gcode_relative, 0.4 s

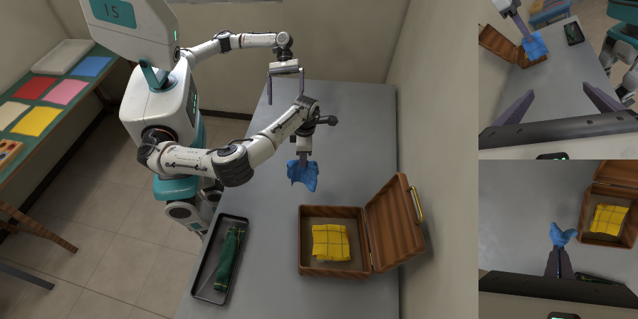R 509 -181 226, 0 0 -100, -18 -98 1, 3. L 493 162 228, -10 -76 -65, -94 29 -20, 126. Base. Camera 380 -800 1052, -9 63 -77, 99 -3 -15

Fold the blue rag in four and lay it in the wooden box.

T1 G91 G1 X17.1 Y-20.5 Z5.6 A0.0 B0.0 C0.0 S0.0
